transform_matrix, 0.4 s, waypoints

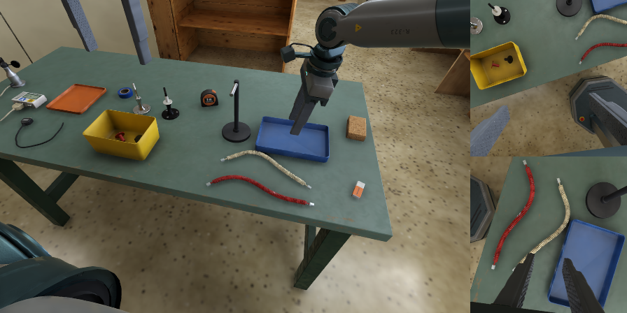R 664 100 195, 2 16 -99, 94 34 7, 45. L 467 449 410, 0 0 -100, 0 -100 0, 128. Camera 128 36 622, 61 28 -74, 41 -91 0
right matrix: -0.345 0.939 0.018 0.664 0.928 0.338 0.160 0.100 0.144 0.071 -0.987 0.195; gripper: 0.045
left matrix: 1.000 0.002 -0.001 0.467 0.002 -1.000 -0.001 0.449 -0.001 0.001 -1.000 0.410; gripper: 0.128

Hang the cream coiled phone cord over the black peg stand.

right matrix: 0.062 0.996 0.068 0.666 0.977 -0.074 0.198 0.131 0.202 0.054 -0.978 0.114
left matrix: 1.000 0.003 0.000 0.467 0.003 -1.000 0.000 0.449 0.000 0.000 -1.000 0.410
